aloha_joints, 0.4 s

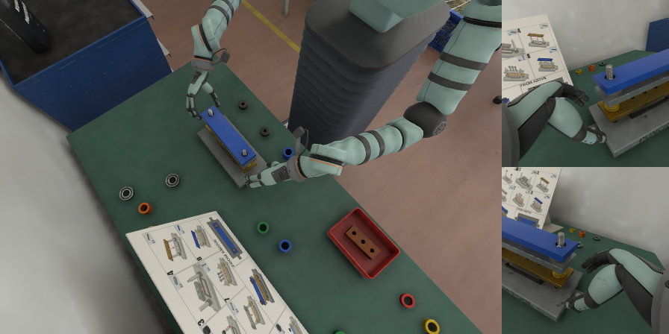R joints 30 31 -32 87 56 -50 56, 549 -109 891, 4 56 -82, 100 2 6, 59, tips 13 4 105, 20 76 106, 5 76 105. L joints 23 20 -11 87 59 -60 37, 551 152 889, 7 -56 -83, -100 1 -9, 60, tips 13 -3 104, 20 -75 105, 5 -75 105. Torso joints 327. Base. Camera 695 349 1560, -19 -31 -93, -79 61 -5
[0.396, 0.353, -0.191, 1.515, 1.027, -1.053, 0.651, 0.74, 0.013, -0.003, 0.104, 0.020, -0.075, 0.105, 0.005, -0.075, 0.105, 0.529, 0.537, -0.553, 1.520, 0.974, -0.873, 0.975, 0.74, 0.013, 0.004, 0.105, 0.020, 0.076, 0.106, 0.005, 0.076, 0.105, 0.327, 0.000, 0.000, 0.000]

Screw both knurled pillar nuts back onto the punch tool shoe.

[0.165, 0.386, -0.201, 1.853, 0.978, -1.148, 0.765, 0.73, 0.013, -0.003, 0.105, 0.020, -0.076, 0.105, 0.005, -0.076, 0.105, 0.370, 0.612, -0.567, 1.835, 0.874, -1.032, 1.098, 0.73, 0.013, 0.003, 0.105, 0.020, 0.075, 0.106, 0.006, 0.075, 0.105, 0.327, 0.000, 0.000, 0.000]
